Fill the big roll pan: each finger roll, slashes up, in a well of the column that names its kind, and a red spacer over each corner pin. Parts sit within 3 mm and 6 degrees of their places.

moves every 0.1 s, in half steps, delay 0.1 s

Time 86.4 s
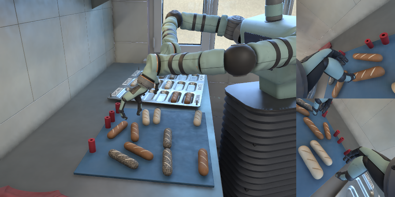C523 R498601511500600500402500483040t513513604i518566605m503566605e533530586 L482601456500600500588500547040t513487604i518435605m503435605e563542425

R489496443500512500500 L523496422500468500500
R489496447500512500500 L521496424500468500500e514492475
R491498449500512502500 L519496429498470500500
R492500455500510502500 L518500437498472498500
R495520467500508502500 L514520453500480498500
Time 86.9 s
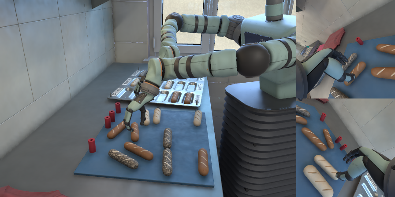C523 R495601496500600501400500494040t513513604i518566605m503566605e531532569 L487601435500600500571500571040t513487604i518435605m503435605e568540416

R498540480 L511540471500488500500
R499544492498502500500 L505542488
R500534500 L502532498
R502520502 L502516502
R504506502 L504504502
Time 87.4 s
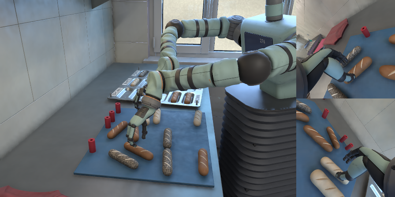C523 R494611491500600500400500497040t513513604i518566605m503566605e531539561 L489611430500600500565500576040t513487604i518435605m503435605e569545414

hold
hold
hold
L502498502
hold
R502496502
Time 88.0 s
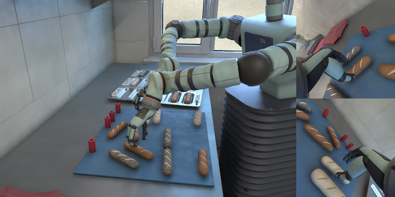C523 R494612491500600500400500497040t513513604i518566605m503566605e531540561 L489611430500600500565500576040t513487604i518435605m503435605e569546415

L502496502
R502496502
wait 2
R502512504 L502510504500498500500
R501526508e501516494 L502526504
R501532506 L502532504
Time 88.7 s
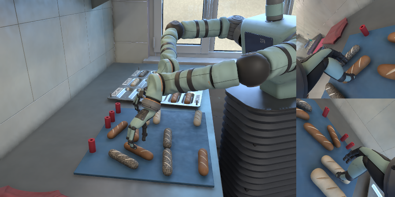C523 R494614492500600500400500497040t513513604i518566605m503566605e531540561 L489614430501600500564500577040t513487604i518435605m503435605e569546415

R502530502 L502528502
R502522502 L504520500
R502512502t500503500i500497500m500498500 L504510502t500497500i500502500m500502500
R502506500t500505500i500495500m500496500 L502504502t500495500i500505500m500505500
Rt500505500i500495500m500496500 L502500502t500495500
